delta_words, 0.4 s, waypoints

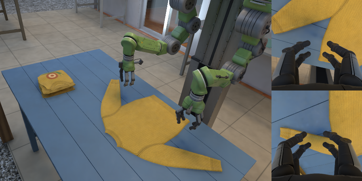R 12 667 1016, 0 100 0, 38 0 -92, 44, tips 18 -35 147, 18 25 147, -18 25 147, -18 -25 147. L 313 660 697, 0 100 0, -83 0 55, 45, tips 18 35 147, 18 -26 147, -18 -26 147, -18 26 147. Base. Camera 775, 6 58 81, 99 -10 0

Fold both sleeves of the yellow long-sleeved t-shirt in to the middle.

R left 21 down 17 away 30 cw 7 close 17t500509500i500498500m500498500r500502500 L right 28 down 20 near 46 ccw 6 close 18t500490500i500502500m500502500r500498500 B500500500
